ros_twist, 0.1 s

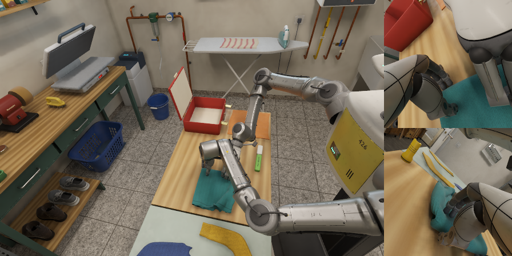R 511 -140 25, 25 25 -94, 33 89 33, 40, tips 14 22 134, 25 79 135, 6 79 135, -11 79 132. L 621 -172 25, 15 24 -96, 2 97 25, 38, tips 14 -24 134, 25 -78 135, 6 -78 135, -11 -79 131. Base. Camera 592 481 934, 9 -73 -67, -99 -3 -10

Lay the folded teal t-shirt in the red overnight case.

right_twist: {linear: {x: 0.001, y: 0.010, z: -0.002}, angular: {x: 0.00, y: 0.00, z: 0.00}}
right_gripper: {position: 0.034}
right_thumb: {thumb_x: 0.001, thumb_y: 0.010, thumb_z: 0.000}
right_index: {index_x: 0.000, index_y: -0.012, index_z: 0.000}
right_middle: {middle_x: 0.000, middle_y: -0.015, middle_z: 0.000}
right_ring: {ring_x: 0.000, ring_y: -0.019, ring_z: 0.000}
left_twist: {linear: {x: 0.000, y: 0.000, z: 0.000}, angular: {x: 0.00, y: 0.00, z: 0.00}}
left_gripper: {position: 0.030}
left_thumb: {thumb_x: 0.002, thumb_y: -0.011, thumb_z: 0.000}
left_index: {index_x: 0.000, index_y: 0.014, index_z: 0.000}
left_middle: {middle_x: 0.000, middle_y: 0.014, middle_z: 0.000}
left_ring: {ring_x: 0.000, ring_y: 0.015, ring_z: 0.000}
cmd_vel: {linear: {x: 0.000, y: 0.000}, angular: {z: 0.00}}
